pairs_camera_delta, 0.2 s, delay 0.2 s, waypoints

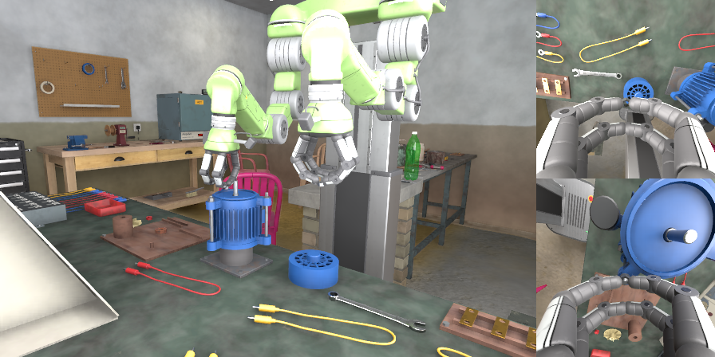R -124 21 887, -9 97 22, -37 17 -91, 7, tips 19 -12 131, 18 11 131, -18 5 129, -18 -6 129. L 107 8 650, 4 97 26, -83 -11 54, 6, tips 19 11 131, 18 -11 130, -18 -6 131, -18 6 130. Base. Camera 356, 1 -98 -18

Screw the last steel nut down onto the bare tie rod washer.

R: position x=+0 y=+0 z=+1 rotation rx=+0.0 ry=-0.4 rz=-0.1 grip=+3 thumb thumb_x=+0 thumb_y=-2 thumb_z=+0 index index_x=+0 index_y=+2 index_z=+0 middle middle_x=+0 middle_y=+1 middle_z=+0 ring ring_x=+0 ring_y=-2 ring_z=+0 | L: position x=-1 y=-1 z=+0 grip=-6 thumb thumb_x=+0 thumb_y=-4 thumb_z=-3 index index_x=+1 index_y=+7 index_z=-4 middle middle_x=+0 middle_y=+6 middle_z=-4 ring ring_x=+0 ring_y=-7 ring_z=-3 | base forward=-1 left=+0 turn_left=+0.0
